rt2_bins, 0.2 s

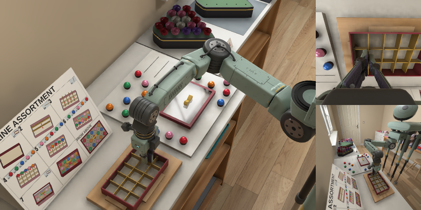R 639 277 67, 0 0 -100, 2 100 0, 1. Base. Camera 221 900 1183, 34 -57 -75, -86 -51 0

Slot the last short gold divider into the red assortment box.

0 128 128 126 128 128 128 255 128 128 128
